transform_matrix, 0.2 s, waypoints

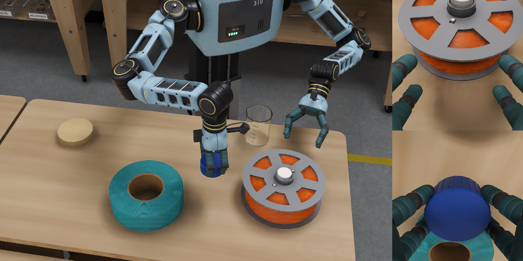R 520 -314 147, 0 0 -100, 97 -24 0, 44, tips 20 -30 130, 19 30 131, -19 33 131, -19 -33 131. L 503 -8 102, 54 -64 -55, -77 -64 -1, 80, tips 19 48 131, 19 -48 131, -19 -48 131, -19 48 131. Base. Camera 1307 -722 1089, -67 30 -68, 42 91 -1
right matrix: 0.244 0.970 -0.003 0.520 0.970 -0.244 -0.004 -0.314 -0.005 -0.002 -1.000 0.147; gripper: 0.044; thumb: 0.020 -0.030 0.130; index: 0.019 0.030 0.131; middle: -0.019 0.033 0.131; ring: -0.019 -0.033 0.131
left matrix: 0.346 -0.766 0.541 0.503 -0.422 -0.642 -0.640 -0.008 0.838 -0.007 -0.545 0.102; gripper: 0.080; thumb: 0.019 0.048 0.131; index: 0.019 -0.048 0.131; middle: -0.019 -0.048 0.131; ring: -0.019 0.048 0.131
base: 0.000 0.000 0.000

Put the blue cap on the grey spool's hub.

right matrix: 0.116 0.993 0.004 0.547 0.993 -0.116 0.003 -0.249 0.004 0.004 -1.000 0.143; gripper: 0.029; thumb: 0.019 0.001 0.118; index: 0.019 -0.017 0.105; middle: -0.019 -0.017 0.106; ring: -0.019 0.015 0.107
left matrix: 0.345 -0.767 0.541 0.503 -0.421 -0.642 -0.641 -0.008 0.838 -0.007 -0.545 0.102; gripper: 0.081; thumb: 0.019 0.049 0.131; index: 0.019 -0.049 0.131; ring: -0.019 0.049 0.131
